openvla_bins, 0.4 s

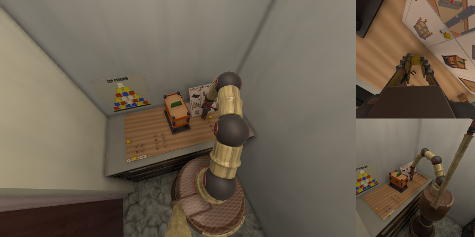R 258 -24 1184, 0 52 85, 44 -77 47, 25. Base. Camera 1054, 0 -53 -85

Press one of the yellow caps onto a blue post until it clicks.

107 86 80 129 137 142 0 128 128 128
